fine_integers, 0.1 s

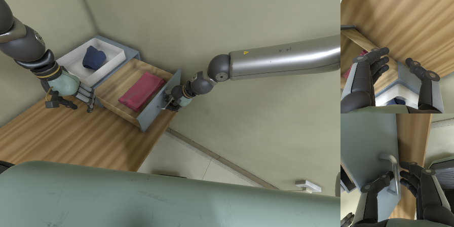R 506 55 68, 23 50 -84, -35 -76 -55, 11, tips 0 -16 145, 23 15 146, 0 13 147, -23 12 147. L 368 363 187, 0 0 -100, -25 97 0, 37, tips 0 28 145, 23 -27 147, 0 -27 147, -23 -27 147. Base. Camera 123 9 585, 52 6 -85, 11 -99 0
50613,5475,6823,-25080,5561,-1631,1118,0,-1556,14487,2303,1501,14640,0,1332,14672,-2303,1245,14673,36811,36343,18709,3956,-31120,-16,3715,0,2828,14505,2303,-2655,14679,0,-2658,14713,-2303,-2658,14657,0,0,0

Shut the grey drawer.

50631,5483,6817,-25070,5561,-1629,218,0,-1056,14487,2303,1001,14640,0,832,14671,-2303,745,14673,36815,36334,18709,3957,-31119,-17,3732,0,2869,14514,2303,-2713,14665,0,-2680,14713,-2303,-2665,14680,-1,-7,4
